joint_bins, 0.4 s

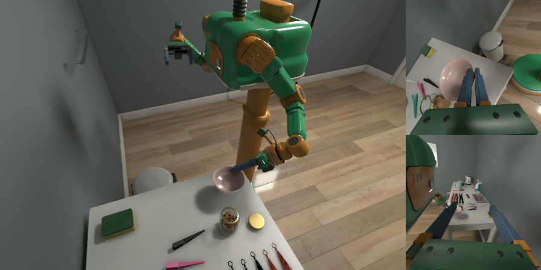R joints -11 19 33 140 -64 89 -46, 249 -72 343, 21 97 -7, 98 -21 4, 80. L joints -47 1 60 107 90 -82 55, 164 291 79, 65 -38 -65, -72 -58 -39, 6. Torso joints 823. Camera 417 689 669, -24 -70 -68, -94 33 -1

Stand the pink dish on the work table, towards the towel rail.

128 128 128 128 128 128 128 255 144 132 116 85 121 137 98 0 128
